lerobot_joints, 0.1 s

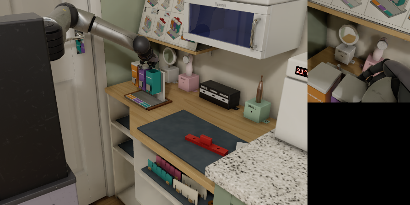R joints 97 25 -69 98 -39 61 130, 313 -635 904, 56 4 -83, 7 -100 0, 29, tips 15 10 104, 12 66 105, 5 38 53, -8 35 48. Torso joints 770. Base. Camera -837 43 1365, 77 -48 -43, -53 -85 -1
{"j1.pos": 97.5, "j2.pos": 25.1, "j3.pos": -69.2, "j4.pos": 98.1, "j5.pos": -39.0, "j6.pos": 60.7, "j7.pos": 129.9, "grip.pos": 36, "thumb_x.pos": 15.2, "thumb_y.pos": 9.9, "thumb_z.pos": 104.5, "index_x.pos": 11.8, "index_y.pos": 66.2, "index_z.pos": 105.3, "middle_x.pos": 5.5, "middle_y.pos": 37.8, "middle_z.pos": 53.1, "ring_x.pos": -8.3, "ring_y.pos": 34.8, "ring_z.pos": 48.0, "t1.pos": 769.8, "forward.pos": 0.0, "left.pos": 0.0, "turn_left.pos": 0.0}

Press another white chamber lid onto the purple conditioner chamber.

{"j1.pos": 97.5, "j2.pos": 24.9, "j3.pos": -69.1, "j4.pos": 98.3, "j5.pos": -38.8, "j6.pos": 60.7, "j7.pos": 129.7, "grip.pos": 42, "thumb_x.pos": 15.3, "thumb_y.pos": 6.9, "thumb_z.pos": 104.5, "index_x.pos": 11.8, "index_y.pos": 70.2, "index_z.pos": 105.3, "middle_x.pos": 5.5, "middle_y.pos": 37.3, "middle_z.pos": 53.8, "ring_x.pos": -8.3, "ring_y.pos": 35.3, "ring_z.pos": 47.6, "t1.pos": 769.8, "forward.pos": -0.1, "left.pos": 0.0, "turn_left.pos": 0.0}
